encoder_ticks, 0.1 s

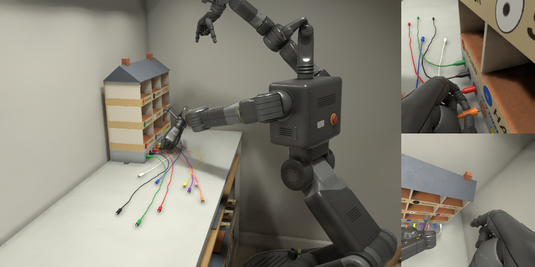R joints 142 -15 -82 26 90 -102 42, 497 84 547, -1 0 -100, 100 0 -1, 72, tips 15 -12 123, 15 106 124, 6 44 74, -10 40 66, -21 39 60. L joints 77 10 -81 44 36 -104 170, 649 253 17, 48 25 -84, 58 -81 9, 0, tips 18 -36 106, 18 -56 108, 6 -46 62, -10 -44 55, -22 -43 50. Torso joints 250. Base. Camera -668 1220 602, 69 -66 -30, -69 -73 -1
3662,1874,1118,2349,3068,891,2530,72,15,-12,123,15,106,124,6,44,74,-10,40,66,-21,39,60,2927,2161,1121,2547,2463,864,3983,0,18,-36,106,18,-56,108,6,-46,62,-10,-44,55,-22,-43,50,250,0,0,2048

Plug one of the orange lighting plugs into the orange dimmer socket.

3662,1873,1118,2348,3068,891,2530,72,15,-12,123,15,106,124,6,44,75,-10,40,66,-21,39,60,2931,2150,1121,2511,2460,883,3966,0,20,-48,99,21,-43,100,6,-46,62,-10,-44,56,-22,-42,51,250,0,0,2048
